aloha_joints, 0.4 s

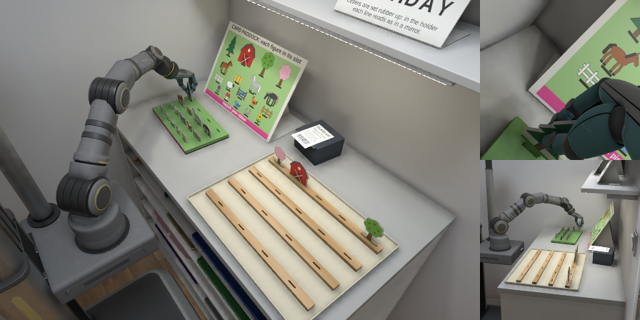R joints -39 46 8 59 -46 52 69, 563 364 62, 10 1 -100, 99 -7 10, 0, tips 12 34 104, 17 45 105, 4 45 105. Torso joints 455. Base. Camera 41 -696 769, 43 59 -68, 80 -59 -1
[-0.682, 0.802, 0.135, 1.026, -0.803, 0.911, 1.203, 0.00, 0.012, 0.034, 0.104, 0.017, 0.045, 0.105, 0.004, 0.045, 0.105, 0.455, 0.000, 0.000, 0.000]

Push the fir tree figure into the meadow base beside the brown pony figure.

[-0.686, 0.809, 0.125, 1.047, -0.813, 0.887, 1.226, 0.00, 0.014, 0.048, 0.099, 0.017, 0.035, 0.101, 0.004, 0.040, 0.102, 0.455, 0.000, 0.000, 0.000]
